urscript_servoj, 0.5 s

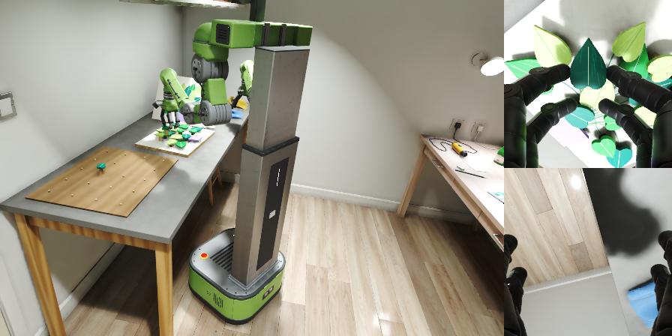R joints 35 -19 82 53 112 157 63, 410 -430 135, 0 1 -100, 97 24 0, 126, tips 18 -74 147, 18 74 147, -18 74 147, -18 -74 147. L joints -15 -20 80 53 119 149 -55, 469 93 112, 0 0 -100, 99 -16 0, 31, tips 18 24 147, 18 -24 147, -18 -19 145, -18 19 145. Torso joints 702. Base. Camera -820 1069 714, 53 -72 -45, -77 -63 10
servoj([0.6182, -0.3259, 1.4280, 0.9248, 1.9589, 2.7441, 1.0995]) # right
rq_move(0) # right
set_thumb([0.018, -0.074, 0.147]) # right
set_index([0.018, 0.074, 0.147]) # right
set_middle([-0.018, 0.074, 0.147]) # right
set_ring([-0.018, -0.074, 0.147]) # right
servoj([-0.2607, -0.3462, 1.3932, 0.9278, 2.0755, 2.6038, -0.9628]) # left
rq_move(191) # left
set_thumb([0.018, 0.024, 0.147]) # left
set_index([0.018, -0.024, 0.147]) # left
set_middle([-0.018, -0.019, 0.145]) # left
set_ring([-0.018, 0.019, 0.145]) # left
set_torso([0.702])
set_base([0.000, 0.000, 0.0000])

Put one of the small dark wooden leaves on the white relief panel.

servoj([-0.3284, -0.3263, 1.2975, 0.9580, 2.1653, 2.4983, -1.0065]) # left
rq_move(222) # left
set_thumb([0.018, 0.020, 0.146]) # left
set_index([0.018, -0.017, 0.146]) # left
set_base([0.000, 0.000, 0.0001])
